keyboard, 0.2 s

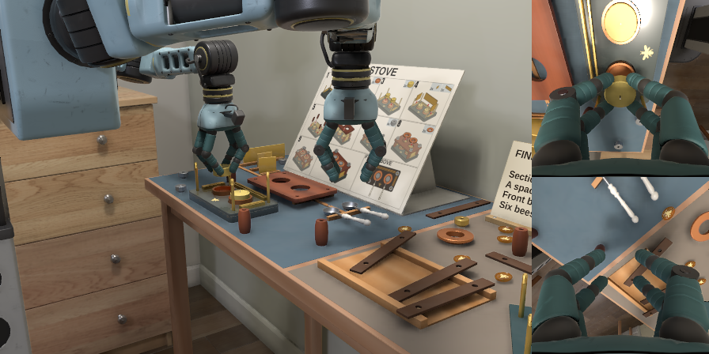R 129 235 861, 0 100 0, 98 0 -20, 33, tips 19 -25 131, 19 25 131, -19 24 131, -19 -24 131. L -99 285 1106, 0 100 1, -85 1 -53, 13, tips 19 14 130, 19 -15 130, -19 -15 130, -19 15 130. Base. Camera 1179, -1 27 96, 100 3 0

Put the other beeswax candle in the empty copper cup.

L> d1 f7 s1 x13
